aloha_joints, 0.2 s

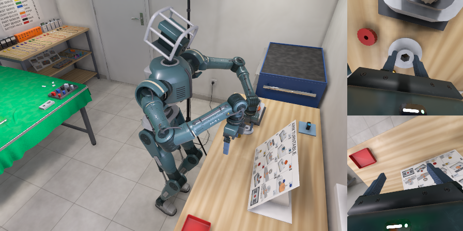R joints 88 44 -63 91 89 -115 46, 487 -252 312, 0 0 -100, 0 100 0, 110. L joints 77 46 -102 96 78 -70 -34, 454 225 22, -1 1 -100, 100 4 -1, 43. Torso joints 416. Base. Camera 669 -993 1037, -42 67 -61, 86 51 -3
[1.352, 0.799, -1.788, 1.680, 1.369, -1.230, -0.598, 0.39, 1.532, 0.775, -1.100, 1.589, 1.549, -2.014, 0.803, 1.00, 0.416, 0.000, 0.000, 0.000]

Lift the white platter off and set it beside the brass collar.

[1.350, 0.802, -1.789, 1.683, 1.366, -1.227, -0.596, 0.59, 1.533, 0.774, -1.099, 1.588, 1.549, -2.015, 0.803, 1.00, 0.416, 0.000, 0.000, 0.000]
